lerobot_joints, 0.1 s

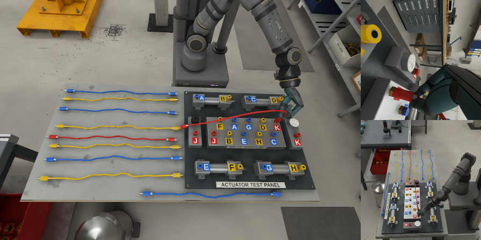R joints -78 16 -30 108 -63 25 32, 449 322 917, 57 -36 -74, 55 83 2, 0, tips 10 33 104, 13 46 106, 6 38 53. Torso joints 430. Base. Camera 755 -112 1482, -44 5 -89, 0 100 5
{"j1.pos": -78.3, "j2.pos": 15.6, "j3.pos": -29.8, "j4.pos": 107.9, "j5.pos": -62.6, "j6.pos": 24.8, "j7.pos": 32.4, "grip.pos": 0, "thumb_x.pos": 9.9, "thumb_y.pos": 32.8, "thumb_z.pos": 103.6, "index_x.pos": 13.5, "index_y.pos": 46.5, "index_z.pos": 105.5, "middle_x.pos": 5.7, "middle_y.pos": 37.8, "middle_z.pos": 52.6, "t1.pos": 429.8, "forward.pos": 0.0, "left.pos": 0.0, "turn_left.pos": 0.0}

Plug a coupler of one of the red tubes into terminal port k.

{"j1.pos": -77.7, "j2.pos": 15.9, "j3.pos": -29.5, "j4.pos": 108.2, "j5.pos": -61.5, "j6.pos": 24.7, "j7.pos": 31.2, "grip.pos": 0, "thumb_x.pos": 15.5, "thumb_y.pos": 55.6, "thumb_z.pos": 93.2, "index_x.pos": 18.5, "index_y.pos": 22.2, "index_z.pos": 93.4, "middle_x.pos": 5.7, "middle_y.pos": 37.8, "middle_z.pos": 52.4, "t1.pos": 428.6, "forward.pos": -0.1, "left.pos": 0.1, "turn_left.pos": 0.0}
